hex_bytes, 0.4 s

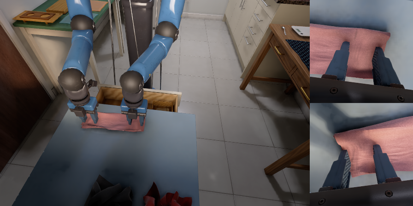R -260 594 409, -1 100 0, 99 1 -10, 39. L -64 594 400, 0 100 -1, 99 -1 -11, 39. Base. Camera 727, 2 76 65, 100 -3 0

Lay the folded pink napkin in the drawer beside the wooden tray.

7FF8137FB7EB7F4800A5D8047F37F3818816800A4D800800800
